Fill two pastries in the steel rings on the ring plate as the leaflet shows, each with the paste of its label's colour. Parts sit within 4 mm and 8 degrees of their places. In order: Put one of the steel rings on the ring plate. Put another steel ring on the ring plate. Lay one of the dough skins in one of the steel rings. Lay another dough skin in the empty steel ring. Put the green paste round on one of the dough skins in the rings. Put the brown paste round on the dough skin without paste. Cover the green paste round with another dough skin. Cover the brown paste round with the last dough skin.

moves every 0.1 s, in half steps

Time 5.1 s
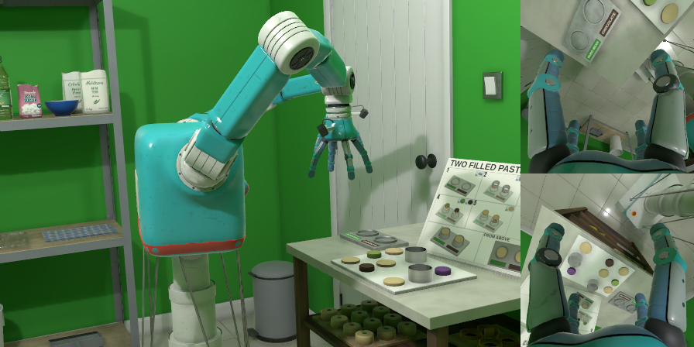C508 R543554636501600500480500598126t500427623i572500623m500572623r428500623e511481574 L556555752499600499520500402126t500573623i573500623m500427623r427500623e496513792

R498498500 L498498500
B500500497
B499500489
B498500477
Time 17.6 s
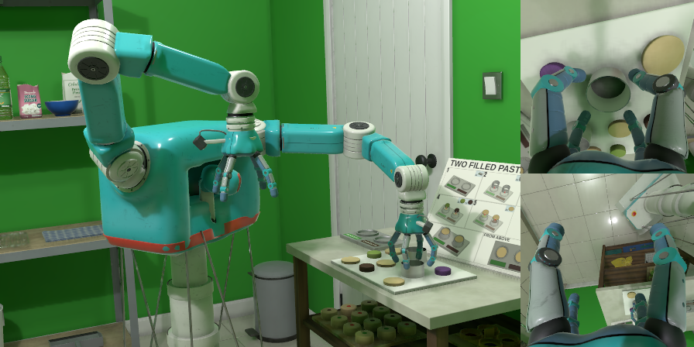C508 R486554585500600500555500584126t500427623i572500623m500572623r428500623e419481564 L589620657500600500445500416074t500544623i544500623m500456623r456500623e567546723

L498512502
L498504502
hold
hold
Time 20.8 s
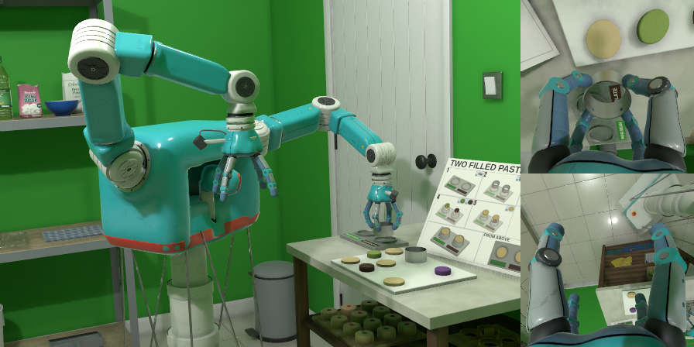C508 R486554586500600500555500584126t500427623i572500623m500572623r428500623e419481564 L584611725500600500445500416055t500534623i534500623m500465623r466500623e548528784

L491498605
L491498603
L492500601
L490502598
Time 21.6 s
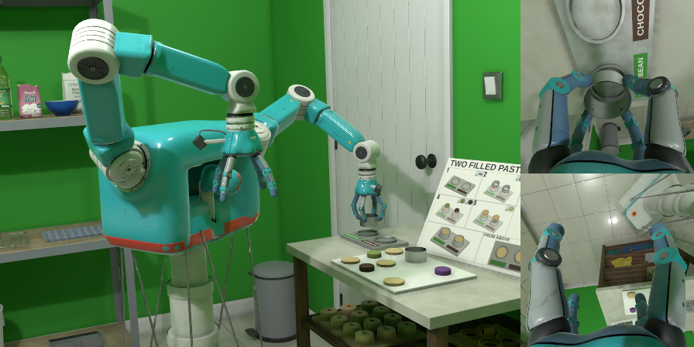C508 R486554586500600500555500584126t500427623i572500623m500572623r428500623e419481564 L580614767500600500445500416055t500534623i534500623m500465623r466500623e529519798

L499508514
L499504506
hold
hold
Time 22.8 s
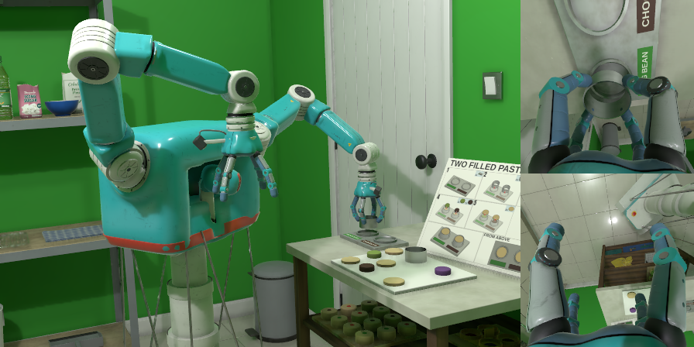C508 R486554586500600500555500584126t500427623i572500623m500572623r428500623e419481564 L580615769500600500445500416055t500534623i534500623m500465623r466500623e529519798

L492512492
L493518494
L497520497
L498516500
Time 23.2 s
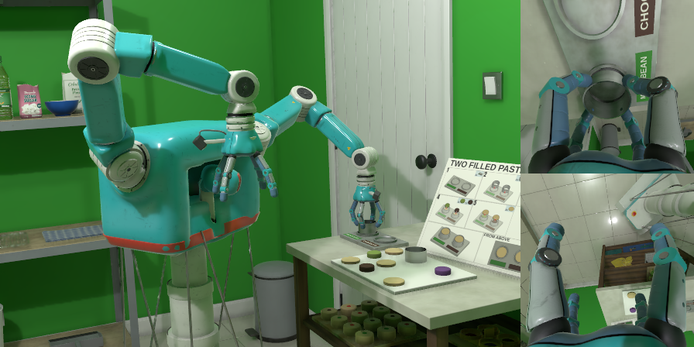C508 R486554586500600500555500584126t500427623i572500623m500572623r428500623e419481564 L579620768500600500445500416055t500534623i534500623m500465623r466500623e530520797

L500510500
L500504500
hold
hold
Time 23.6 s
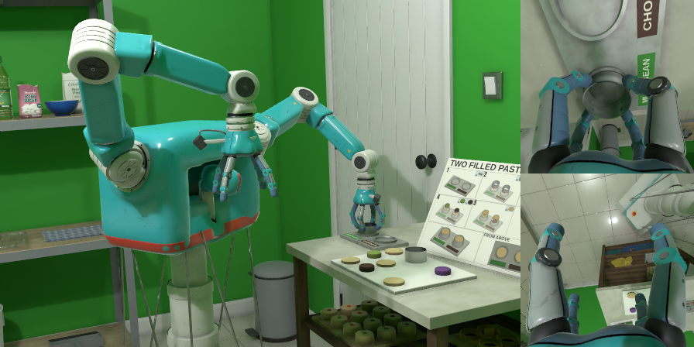C508 R486554586500600500555500584126t500427623i572500623m500572623r428500623e419481564 L579621768500600500445500416055t500534623i534500623m500465623r466500623e531521797

Lt500497499i495500499m501504499r505500499
Lt500499500i498500500m500501500r502500500
Lt500501500i501500500m500499500r499500500
Lt500502500i502500500m500498500r498500500
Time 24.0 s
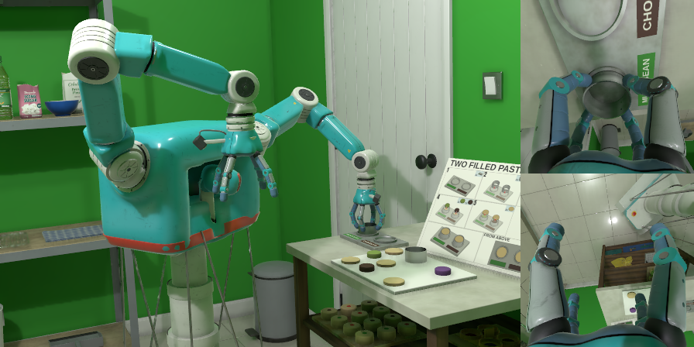C508 R486554586500600500555500584126t500427623i572500623m500572623r428500623e419481564 L579621768500600500445500416057t500535623i535500623m500465623r465500623e531521797

Lt500503500i504500500m500497500r496500500
Lt500504500i504500500m500495500r495500500
Lt500507500i507500500m500493500r492500500
Lt500506500r494500500
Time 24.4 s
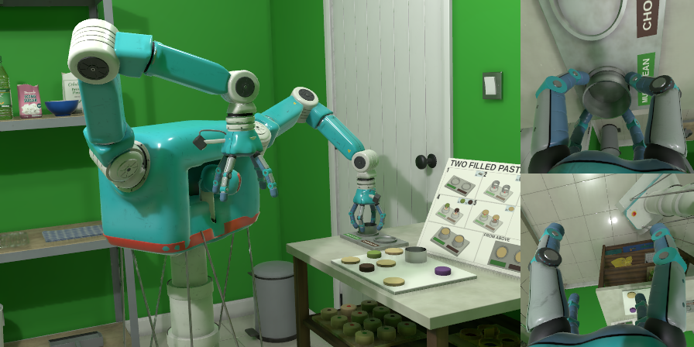C508 R486554586500600500555500584126t500427623i572500623m500572623r428500623e419481564 L579621768500600500445500416066t500540623i540500623m500460623r460500623e531521797

hold
hold
L500496502
L500486502
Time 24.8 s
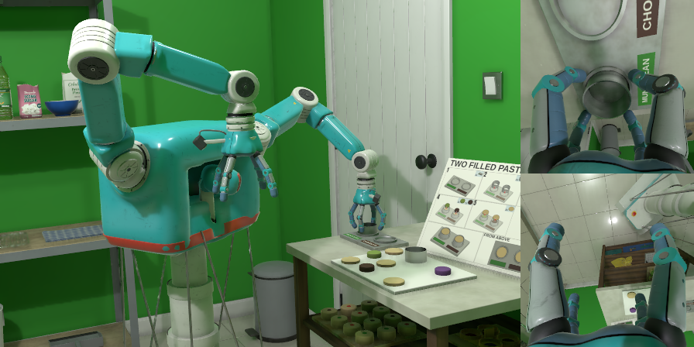C508 R486554586500600500555500584126t500427623i572500623m500572623r428500623e419481564 L579621768500600500445500416073t500543623i543500623m500457623r457500623e531521797

L500474498
L502466484
L507466469
L515474444
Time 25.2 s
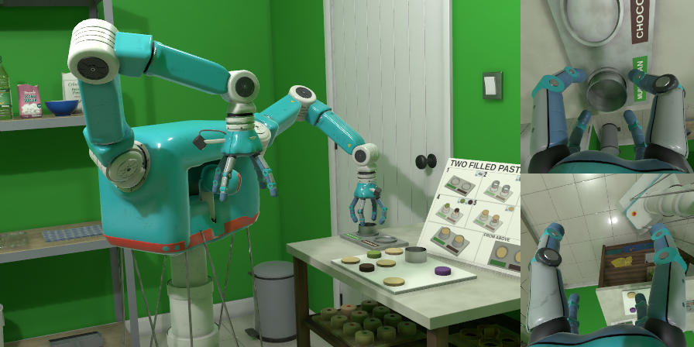C508 R486554586500600500555500584126t500427623i572500623m500572623r428500623e419481564 L580615764500600500445500416073t500543623i543500623m500457623r457500623e530520797

L520486420
L523492405
L525494399
L526496395e562526450
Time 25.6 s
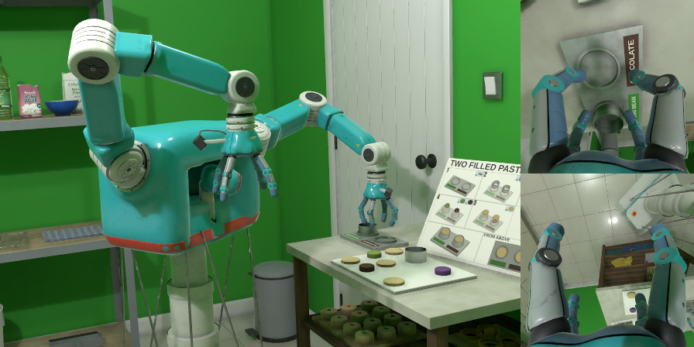C508 R486554586500600500555500584126t500427623i572500623m500572623r428500623e419481564 L585613744500600500445500416073t500543623i543500623m500457623r457500623e540525791

L526496395
L526496395
L525498397
L525496397
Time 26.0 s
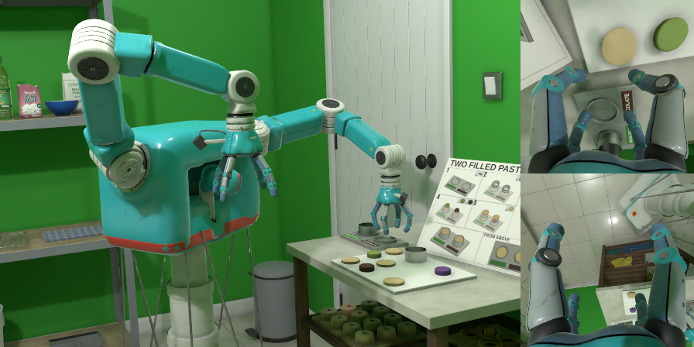C508 R486554585500600500555500584126t500427623i572500623m500572623r428500623e419481564 L590613724500600500445500416073t500543623i543500623m500457623r457500623e554531777

L525496397
L525498399
L523498407
L518498422
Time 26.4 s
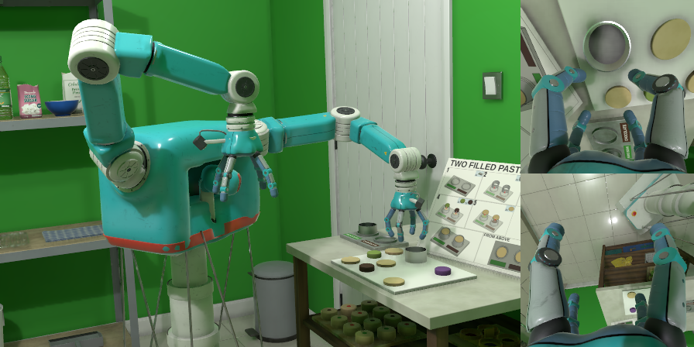C508 R486554585500600500555500584126t500427623i572500623m500572623r428500623e419481564 L596613699500600500445500416073t500543623i543500623m500457623r457500623e563537760

L514500438
L510502457
L506504475
L502502490
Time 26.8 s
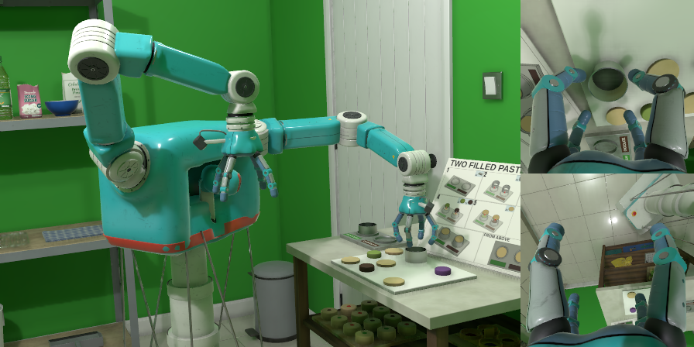C508 R486554585500600500555500584126t500427623i572500623m500572623r428500623e419481564 L599614689500600500445500416073t500543623i543500623m500457623r457500623e566539750

L498498498
hold
hold
hold
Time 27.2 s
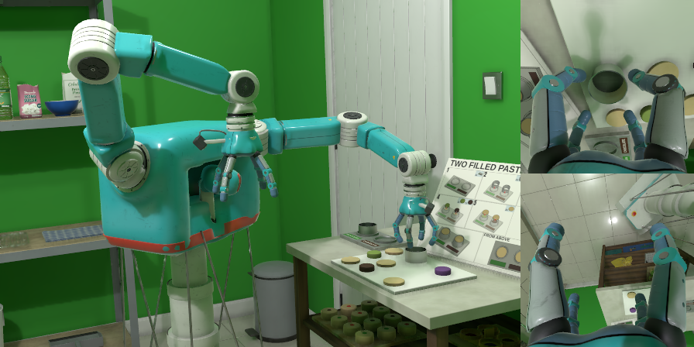C508 R486554586500600500555500584126t500427623i572500623m500572623r428500623e419481564 L599614688500600500445500416073t500543623i543500623m500457623r457500623e566539750

hold
hold
L500498502
hold
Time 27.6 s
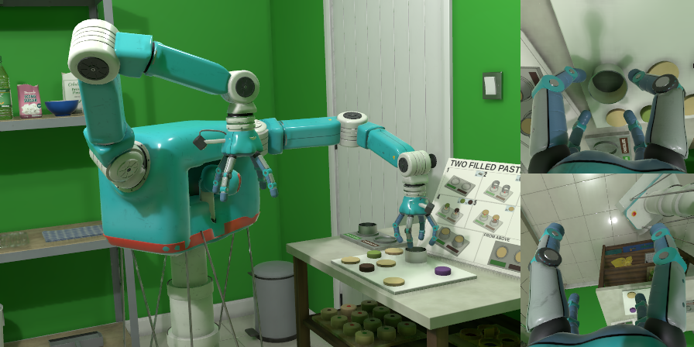C508 R486554586500600500555500584126t500427623i572500623m500572623r428500623e419481564 L599614688500600500445500416073t500543623i543500623m500457623r457500623e566540750

hold
hold
L498506502e500498498
L498516500e501504494
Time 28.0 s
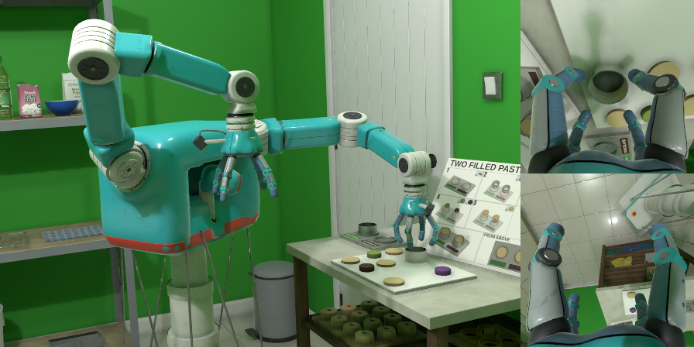C508 R486554586500600500555500584126t500427623i572500623m500572623r428500623e419481564 L599615689500600500445500416073t500543623i543500623m500457623r457500623e566539750

L498524500e501510494
L500528500
L500522500
L498514500
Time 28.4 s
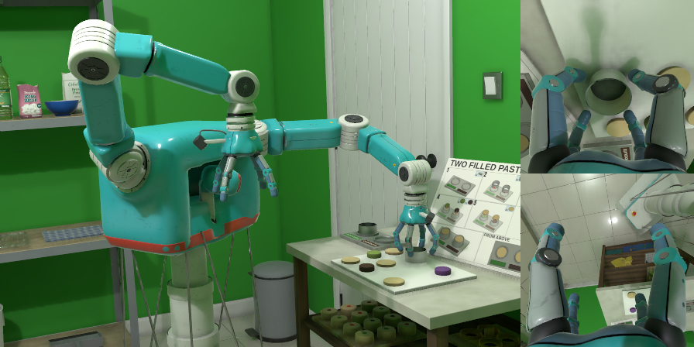C508 R486554586500600500555500584126t500427623i572500623m500572623r428500623e419481564 L599621688500600500445500416073t500543623i543500623m500457623r457500623e566542748

hold
hold
hold
Lt500492500i492500500m500508500r508500500
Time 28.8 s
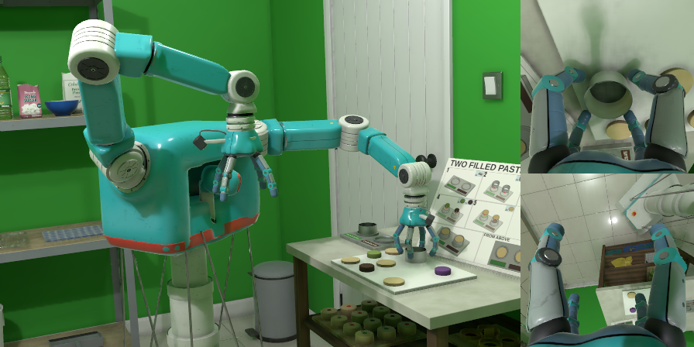C508 R486554586500600500555500584126t500427623i572500623m500572623r428500623e419481564 L599622688500600500445500416073t500543623i543500623m500457623r457500623e566542748

Lt500498500i497500500m500503500r503500500
Lt500495499i492500499m500508499r508500499
Lt500495500i495500500m500505500r505500500
Lt500495500i495500500m500505500r505500500
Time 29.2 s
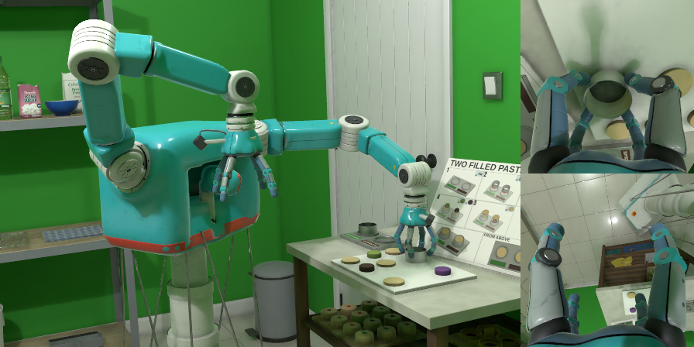C508 R486554586500600500555500584126t500427623i572500623m500572623r428500623e419481564 L599622688500600500445500416058t500536623i536500623m500464623r464500623e566542748

Lt500496500i496500500m500504500r505500500
Lt500499500i498500500m500502500r503500500
Lt500496499i493500499m500506499r507500498
L498492502
L498480502
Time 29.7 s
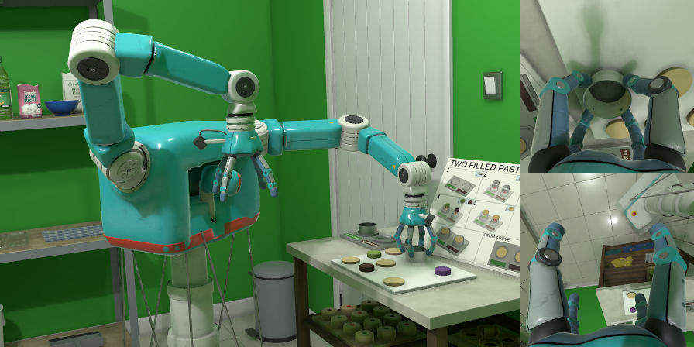C508 R486554586500600500555500584126t500427623i572500623m500572623r428500623e419481564 L599621688500600500445500416056t500535623i534500623m500466623r466500623e566542748

L498466510t500496499
L495456521
L490458543
L485468568
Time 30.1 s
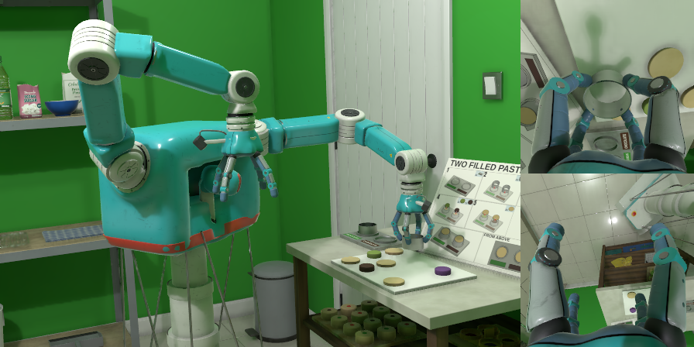C508 R486554585500600500555500584126t500427623i572500623m500572623r428500623e419481564 L598613695500600500445500416056t500535623i534500623m500466623r466500623e565537754

L482478588
L480486600
L479492604
L478496606
